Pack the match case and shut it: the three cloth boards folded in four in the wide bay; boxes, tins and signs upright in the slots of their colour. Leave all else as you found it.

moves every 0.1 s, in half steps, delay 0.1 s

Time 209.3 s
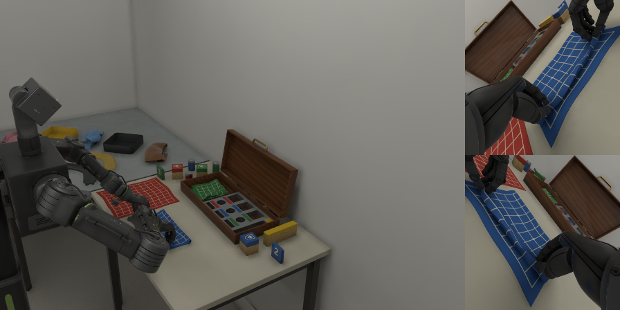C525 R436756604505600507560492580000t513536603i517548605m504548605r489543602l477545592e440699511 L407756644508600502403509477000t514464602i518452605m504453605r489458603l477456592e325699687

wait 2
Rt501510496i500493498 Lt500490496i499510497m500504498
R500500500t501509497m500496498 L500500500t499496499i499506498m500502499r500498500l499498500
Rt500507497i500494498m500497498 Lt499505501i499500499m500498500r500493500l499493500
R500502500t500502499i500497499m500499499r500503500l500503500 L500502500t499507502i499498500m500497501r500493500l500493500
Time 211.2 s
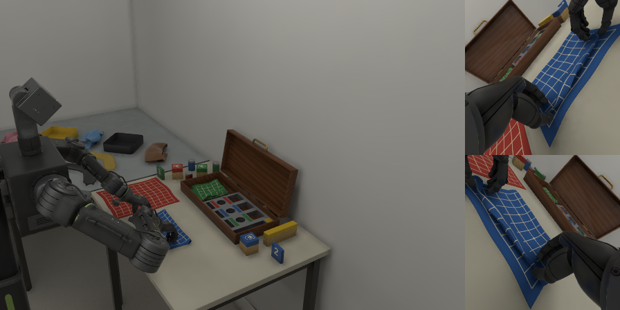C525 R436757605505600507560492580019t512524604i518555606m504555606r489556602l477557592e440699511 L408757644508600502403509477019t513476604i517445605m503445605r489445602l477443592e325699687

hold
Rt500497500i500502500m500502500r500503500l500503500 L500500500t500503500i500497500m500498500r500498500l500498500
R500500500 L500502500
Rt500498500r500502500
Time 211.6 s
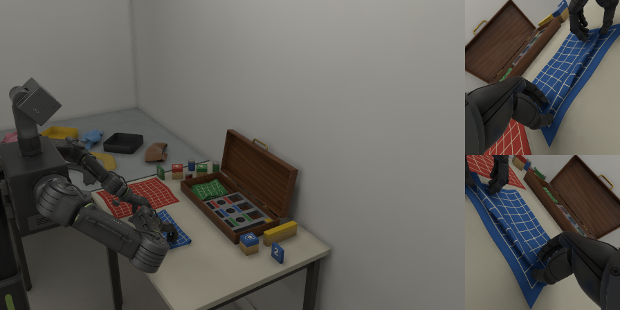C525 R436757605505600507560492580024t512521604i518558606m504558606r489558602l477559592e440699511 L408757644508600502403509477023t513478604i518443605m503442605r489442603l477440592e325699687

hold
Rt500498500i500503499m500503499r500502500l500503500 Lt500503500i500498500m500497500r500497500l500497500
R500500500 L500500500
Ri500502500m500502500r500502500
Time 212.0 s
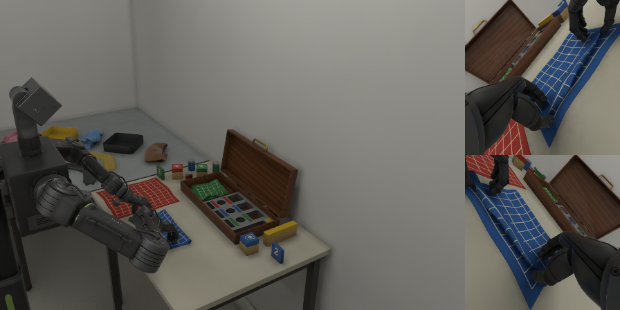C525 R437757605505600507560492580028t512519604i518559606m504559606r489560602l477562592e440699511 L408757644508600502403509477028t512481604i518440605m503441605r489440603l477439592e325699687

hold
R498500499
hold
hold
R493500496e503494499 L492498494
